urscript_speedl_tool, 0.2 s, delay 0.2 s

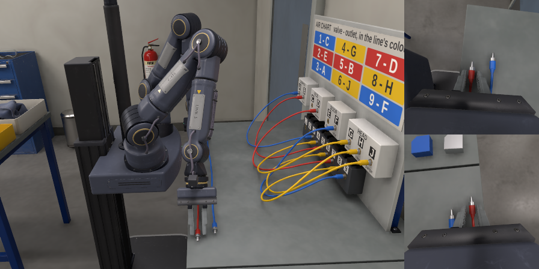R -32 623 742, 0 87 -50, -100 0 -2, 24. L -45 623 1398, -1 87 50, 100 0 3, 24. Base. Camera 639, -1 40 92, 100 3 0

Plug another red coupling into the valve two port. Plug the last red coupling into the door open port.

speedl(in_tool([0.001, -0.003, -0.002, 0.00, 0.00, 0.00]), a=5) # right
rq_move(255) # right
speedl(in_tool([0.000, 0.000, 0.000, 0.00, 0.00, 0.00]), a=5) # left
rq_move(255) # left
set_base([0.000, 0.000, 0.00])
